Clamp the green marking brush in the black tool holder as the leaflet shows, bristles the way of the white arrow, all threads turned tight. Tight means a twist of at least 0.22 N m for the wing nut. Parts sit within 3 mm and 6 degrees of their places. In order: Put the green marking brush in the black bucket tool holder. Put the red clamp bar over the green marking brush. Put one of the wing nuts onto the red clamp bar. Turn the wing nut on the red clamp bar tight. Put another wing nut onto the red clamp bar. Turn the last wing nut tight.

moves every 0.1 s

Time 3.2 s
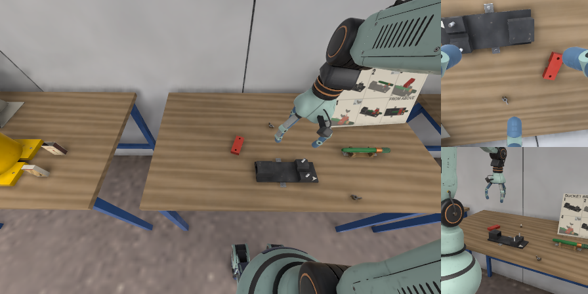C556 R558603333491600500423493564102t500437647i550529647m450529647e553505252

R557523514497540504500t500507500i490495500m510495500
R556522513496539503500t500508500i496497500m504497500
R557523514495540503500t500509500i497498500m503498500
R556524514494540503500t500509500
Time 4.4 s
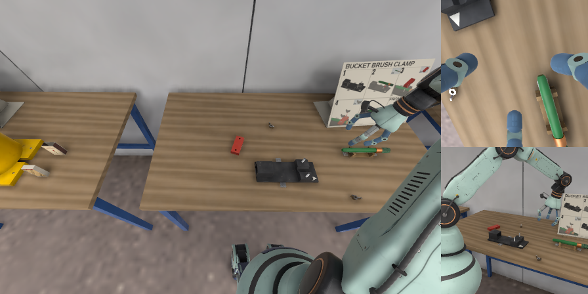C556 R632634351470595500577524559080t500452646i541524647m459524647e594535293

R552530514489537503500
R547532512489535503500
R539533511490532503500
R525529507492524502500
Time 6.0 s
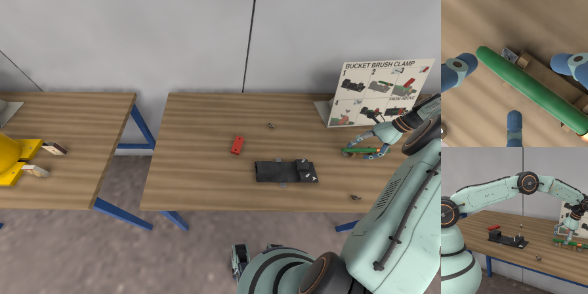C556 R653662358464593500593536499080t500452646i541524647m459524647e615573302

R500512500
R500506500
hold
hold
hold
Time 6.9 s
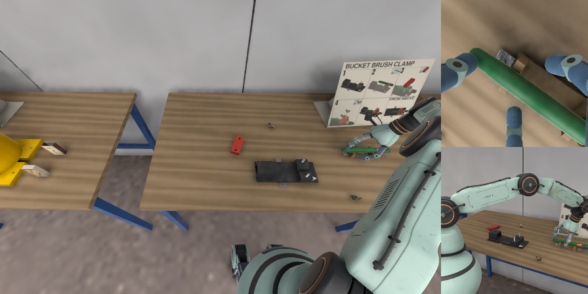C556 R653664358464593500593536499072t500452646i537521648m463521648e616575302

Ri494497501m506497501
Ri493496500m507496500
Ri492495500m508496500
Ri492495499m508495499
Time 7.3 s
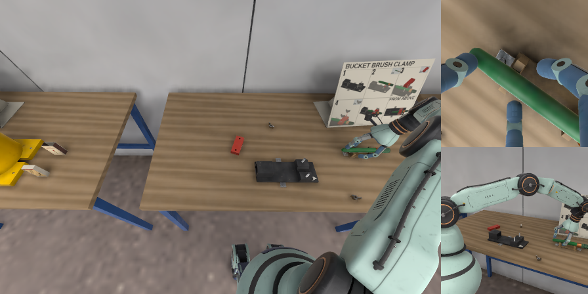C556 R653664358464593500593536499059t500452646i528516649m472516649e616575302

Ri492496499m508496499
Ri492496499m508495499
Ri492496499m508496499
Ri492496499m508496499
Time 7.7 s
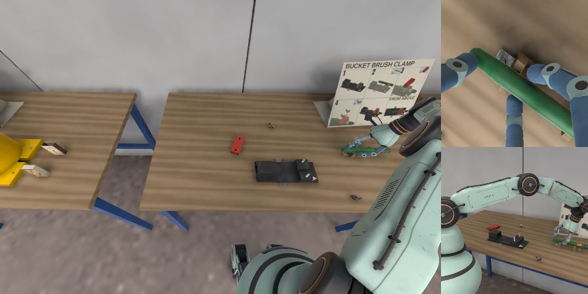C556 R653664358464593500593536499045t500452646i519511648m481511648e616575302

Ri494497499m506497499
Ri495497498m506496498
Ri493496497m507496497
Ri492496497m508496497
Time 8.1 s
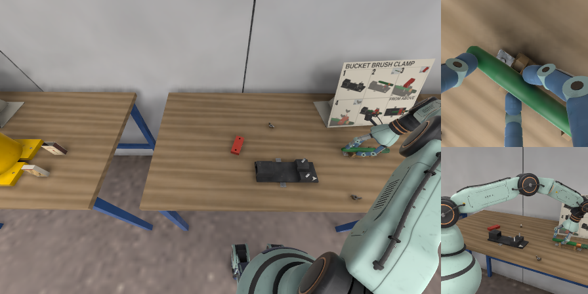C556 R653664358464593500593536499041t500452646i517508647m483508648e616575302

Ri492498497m509497496
Ri491499497m510499496
Ri490500496m511501496
R500499500i489501496
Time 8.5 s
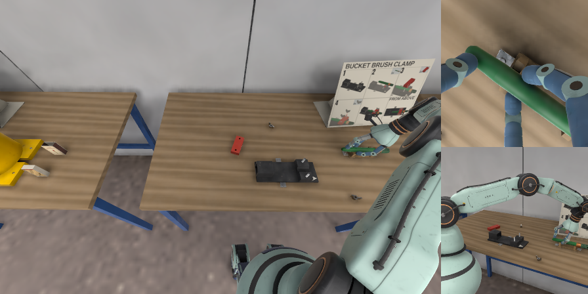C556 R653664358464593500593536499041t500452646i517508647m483508647e616575302

R500492500
R498483500
R487474496
R473469491
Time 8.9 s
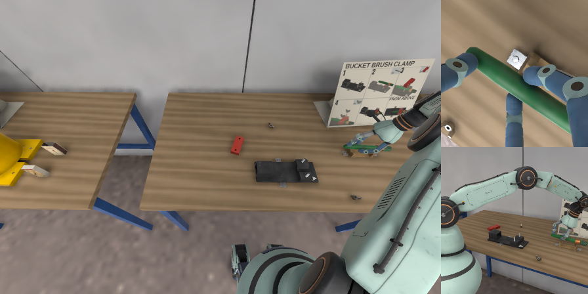C556 R649656357464593501593536499042t500452646i516509647m483509647e613568301

R457473486
R445482483
R439489481
R438494480499500500500
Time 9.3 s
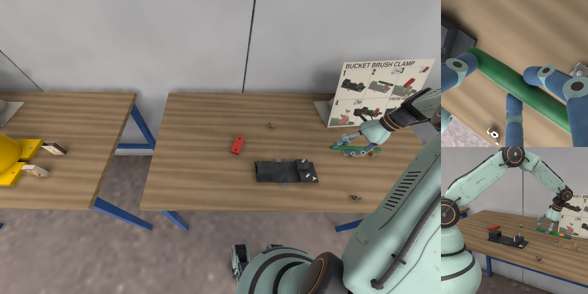C556 R625649349465594501594535499042t500452646i516509647m483509647e600544297

R437497480
R439499481500500500500
R438499480
R439499480499500500500
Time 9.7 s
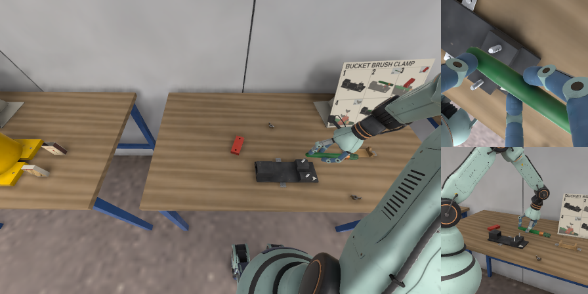C556 R598649340466594501594534499042t500452646i516509647m483509647e584529292

R442500481
R446500483500500500500
R459499487
R473499491
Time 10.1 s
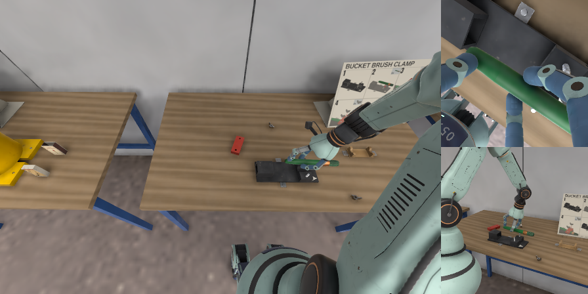C556 R577648334466594501594534499042t500452646i516509647m483509647e573521287

R487500496
hold
hold
hold
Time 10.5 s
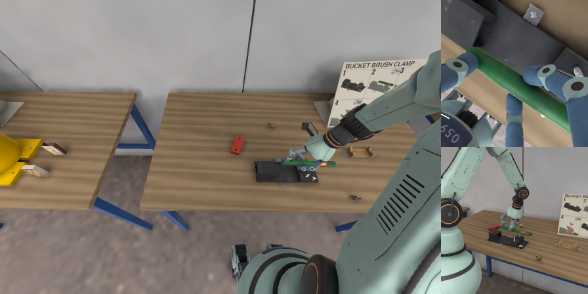C556 R575649333466594501594534499042t500452646i516509647m483509647e571520286

R501507501
R502514502
R502521502500499499500
R502524501
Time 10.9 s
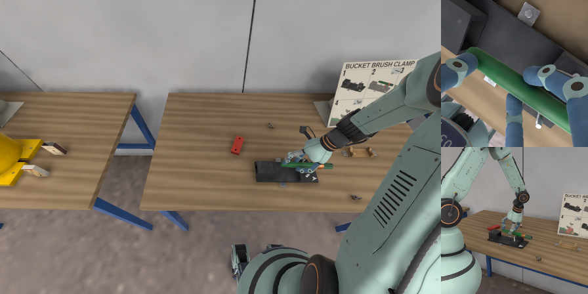C556 R575656333466594500594534500042t500452646i516509647m483509647e573523290

R501520500
R500513500
R500509500
R500508500
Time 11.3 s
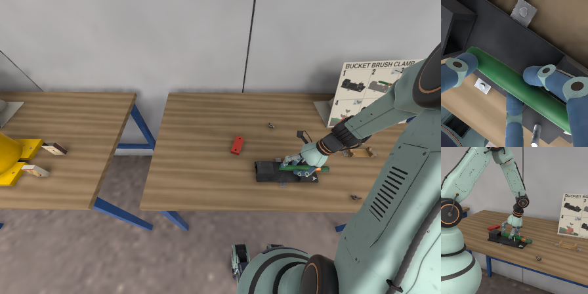C556 R576662333466594500594534500042t500452646i516509647m483509647e575527294

hold
R500501500
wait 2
Rt500494500i504502499m496502499
hold
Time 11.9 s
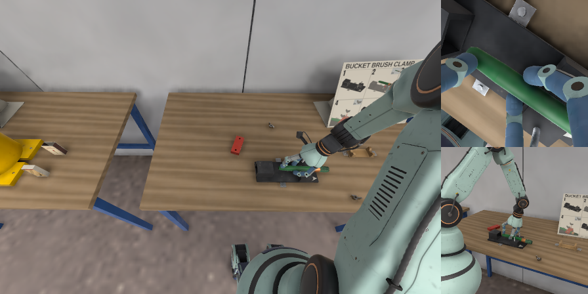C556 R576662333467594500594533500043t500451647i517510647m483510647e575528295

hold
Ri505503501m496503500
Ri503502501m495503500
Ri502501500m495503500
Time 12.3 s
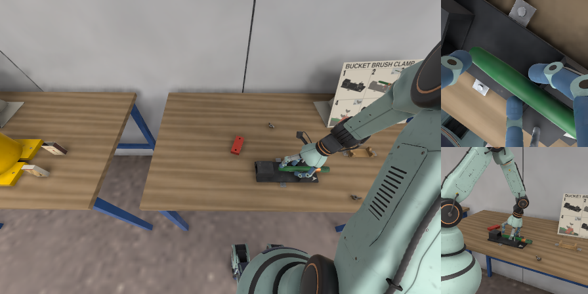C556 R576662333467594500594533500054t500446646i522513647m478513647e575528295

Rm495503500
Rm495503500
Rm495503500
Rm496502500
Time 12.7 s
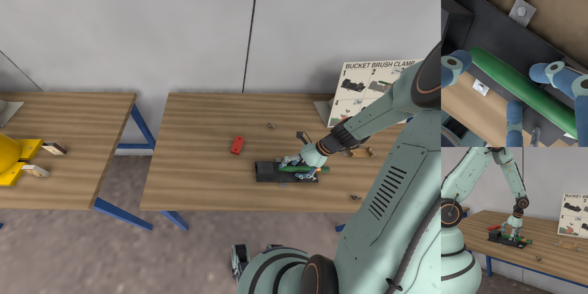C556 R576662333467594500594533500059t500446646i522513647m472516647e575528295

hold
Rm498502500
Rm497503500
R499497500m497503500
R498494500m496504500
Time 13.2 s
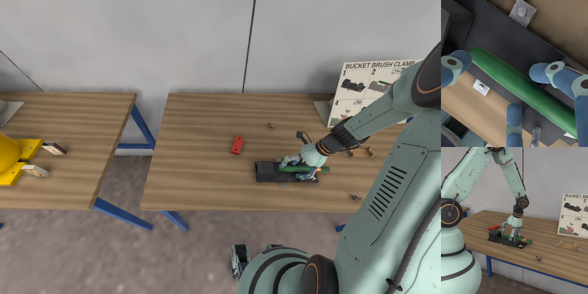C556 R575662333467594500594533500062t500446646i522513647m468519646e575528295

R499487500m499501500
R497481502500501499500m501499500
R485477510499504497500m502498500
R471477519497507495500m502498500
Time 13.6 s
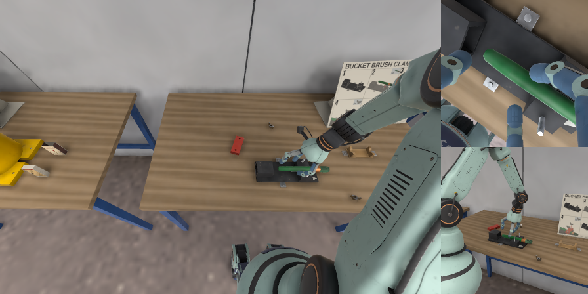C556 R572654335468595501595532497062t500446646i522513647m468519646e570523290

R459482528497509493500
R453490533497511492500
R450495535498511491500
R451499534498511491500
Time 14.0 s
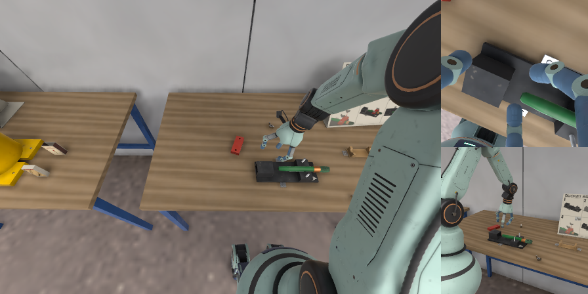C556 R553649349481598500596519482061t500446646i522513647m469518646e558522291

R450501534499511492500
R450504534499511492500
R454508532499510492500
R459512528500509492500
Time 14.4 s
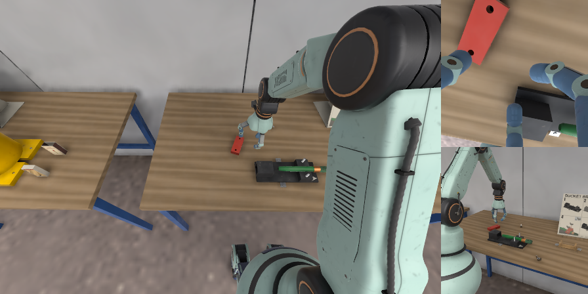C556 R532651363494600499594506466061t500446646i522513647m469518646e546529300

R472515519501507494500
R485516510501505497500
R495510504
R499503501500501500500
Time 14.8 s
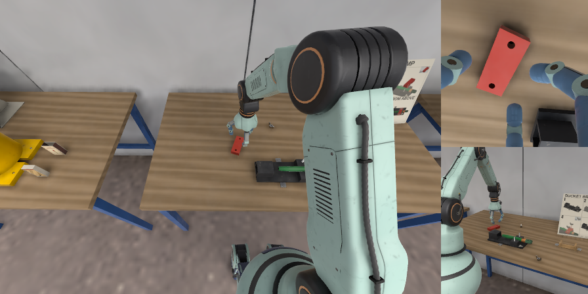C556 R524657368500600500591500459061t500446646i522513647m469518646e539536305

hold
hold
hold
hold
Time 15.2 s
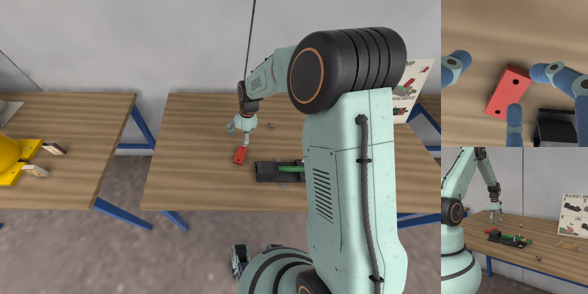C556 R524657368500600500591500459061t500446646i522513647m469518646e539536305

hold
hold
R502501493
R503501486
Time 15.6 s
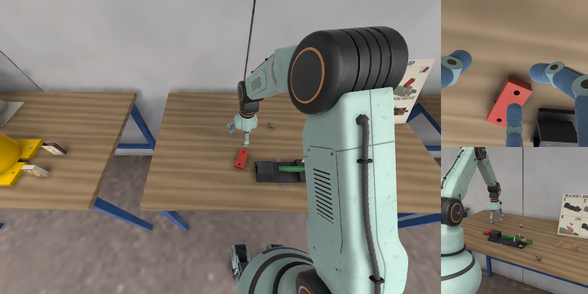C556 R524657367500600500591500459061t500446646i522513647m469518646e540535305

R505500478500501500500
R506500474
R506500476500501500500
R504500483
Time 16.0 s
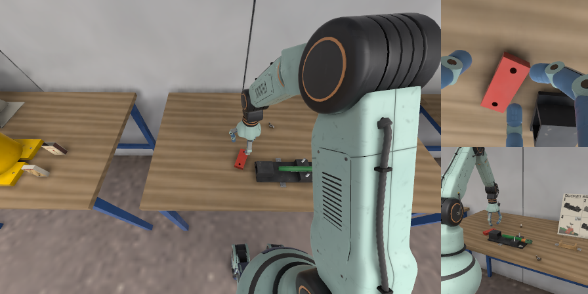C556 R527657357500600500591500458061t500446646i522513647m469518646e541530300

R502501491
hold
R500500500
hold
R500501500
